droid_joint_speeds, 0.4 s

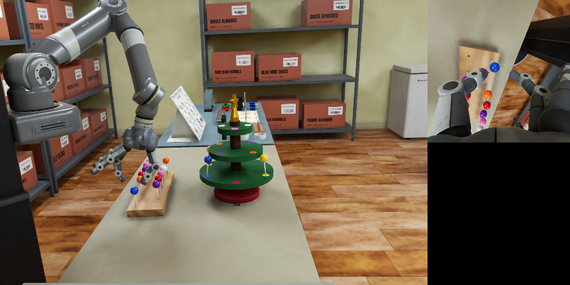R joints -18 60 -60 138 53 62 97, 265 -175 134, -23 14 -96, -81 52 27, 46, tips 0 -36 176, 30 124 157, 0 34 178, -30 125 157. Torso joints 858. Base. Camera -308 -1205 580, 65 71 -28, 73 -68 -4

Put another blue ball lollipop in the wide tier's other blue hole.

[0.01, 0.02, 0.03, -0.01, 0.02, 0.00, 0.01, 0.69, 0.000, 0.000, 0.000, 0.000, 0.000, 0.000, 0.000, 0.000, 0.000, 0.000, 0.000, 0.000, 0.000, 0.000, 0.000, 0.000]
